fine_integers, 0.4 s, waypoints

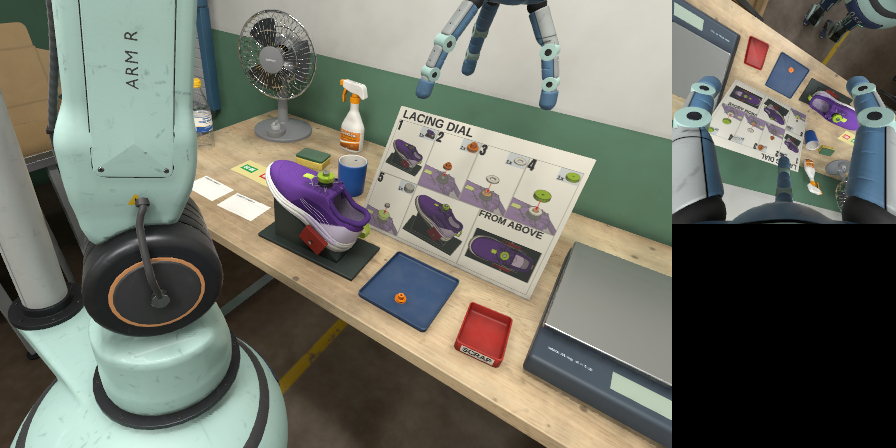R 359 -170 440, 0 0 -100, 0 100 0, 142, tips 0 -82 147, 71 41 147, -71 41 147. Base. Camera -149 -314 572, 67 45 -59, 60 -80 6
35925,-16998,44034,-3,31379,-11,14210,0,-8182,14668,7076,4073,14673,-7075,4073,14674,0,0,0

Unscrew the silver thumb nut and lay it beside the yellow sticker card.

36012,-16179,43636,-277,31377,-9,14047,0,-7682,14668,6576,3774,14673,-6575,3773,14674,12,9,0
